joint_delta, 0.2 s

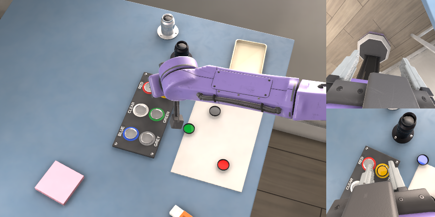R joints 111 -11 -61 59 50 -75 85, 604 -531 35, -5 -56 -83, -100 9 0, 35. L joints 132 11 82 87 93 114 -144, 405 -41 171, 0 0 -100, 0 -100 0, 94. Torso joints 599. Camera 874 168 1077, -19 -51 -84, -93 37 -1

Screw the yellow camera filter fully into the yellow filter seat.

R568475543631510702138500 L501499500499500501500500
